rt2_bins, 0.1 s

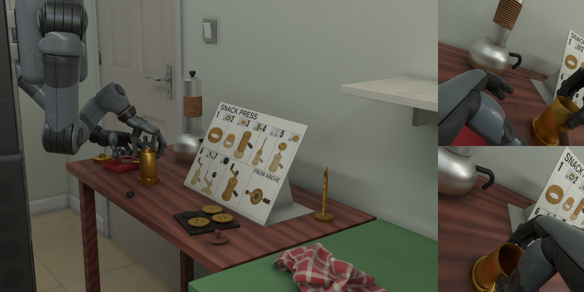R 321 91 99, 0 0 -100, 97 -23 0, 49, tips 16 13 123, 26 79 125, 6 78 124, -14 42 57. L 281 208 73, 30 -83 -47, -94 -34 0, 90, tips 17 7 124, 28 -99 125, 6 -100 125, -13 -40 66. Base. Camera -4 -1684 616, 29 92 -27, 95 -30 0

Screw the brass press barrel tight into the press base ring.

0 128 128 129 128 128 128 163 128 125 130 128 130 128 128 130 129 128 128 128 128 128 128 128 128 128 17 128 128 128 128 128 128 128 128 128 128 128 128 128 128 128
